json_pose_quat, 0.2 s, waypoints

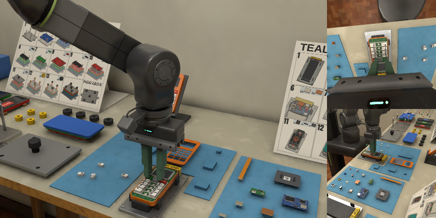R 386 -278 51, 0 0 -100, 4 100 0, 18. Camera -156 -530 454, 84 36 -40, 40 -92 1
{"arm": {"position": [0.386, -0.278, 0.051], "rotation": [0.002, 0.020, 1.000, 0.001], "gripper": 0.018}}

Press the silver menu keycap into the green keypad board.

{"arm": {"position": [0.386, -0.268, 0.047], "rotation": [0.001, 0.020, 1.000, -0.003]}}
